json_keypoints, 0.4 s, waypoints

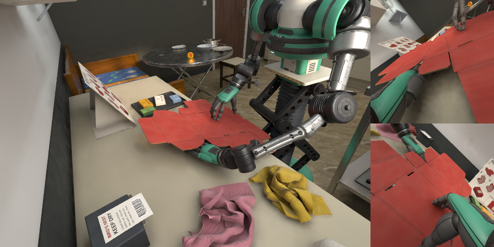R 355 14 819, 8 2 -100, 96 27 8, 96, tips 15 -13 123, 21 102 125, 4 107 125, -13 107 122, -28 104 102. L 535 234 761, 14 -31 -94, -39 86 -34, 29, tips 55 -104 74, 27 -143 97, 5 -153 102, -18 -145 98, -40 -122 85. Base. Camera 717 743 1298, -18 -82 -54, -96 26 -8
{"right": {"points": [345.7, 10.9, 938.2, 299.8, -2.3, 813.7, 410.9, 29.5, 823.5], "thumb": [15.0, -12.9, 122.7], "index": [21.0, 102.0, 125.4], "middle": [4.0, 107.3, 125.1], "ring": [-12.5, 106.8, 121.7], "little": [-28.2, 104.5, 102.1]}, "left": {"points": [518.7, 271.4, 873.6, 525.8, 255.2, 752.4, 544.9, 212.8, 769.2], "thumb": [55.1, -103.7, 74.5], "index": [27.1, -143.4, 97.0], "middle": [4.7, -152.9, 101.7], "ring": [-17.6, -144.8, 97.5], "little": [-39.6, -122.5, 85.0]}, "base": [0.0, 0.0, 0.000]}

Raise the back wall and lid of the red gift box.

{"right": {"points": [357.3, 14.2, 937.2, 300.2, -2.4, 818.0, 411.7, 29.6, 816.5], "thumb": [15.5, -12.7, 122.4], "index": [21.1, 105.3, 124.3], "middle": [3.9, 106.7, 125.6], "ring": [-12.5, 106.3, 121.8], "little": [-28.1, 103.8, 102.7]}, "left": {"points": [519.0, 271.5, 873.9, 526.1, 255.2, 752.6, 545.2, 212.7, 769.6], "thumb": [55.4, -104.1, 74.9], "index": [27.0, -143.0, 97.5], "middle": [4.0, -153.2, 102.3], "ring": [-17.6, -144.6, 97.1]}, "base": [-0.1, 0.1, 0.001]}
